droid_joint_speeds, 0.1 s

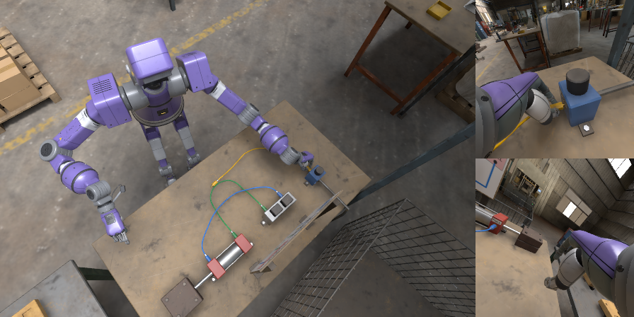R joints 30 67 -12 118 33 -49 42, 529 -339 185, 41 0 -91, 91 0 41, 29, tips 15 17 124, 15 77 125, 6 44 74, -10 41 66. L joints 59 38 -12 57 -3 -80 106, 559 578 52, 37 12 -92, 30 -95 -1, 0, tips 13 -41 121, 15 -65 126, 6 -45 63, -10 -43 56. Torso joints 479. Base. Camera 847 -67 1404, -33 23 -92, 43 90 6

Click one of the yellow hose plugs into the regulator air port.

[-0.02, 0.01, 0.01, 0.01, 0.00, 0.01, 0.01, 0.70, 0.000, 0.000, 0.000, 0.000, 0.000, 0.000, 0.000, 0.000, 0.000, 0.000, 0.000, 0.000, 0.09, -0.05, -0.03, -0.12, -0.04, 0.04, 0.01, 1.00, 0.000, 0.000, 0.000, 0.000, 0.000, 0.000, 0.000, 0.000, 0.000, 0.000, 0.000, 0.000, 0.000, 0.000, 0.000, 0.00]
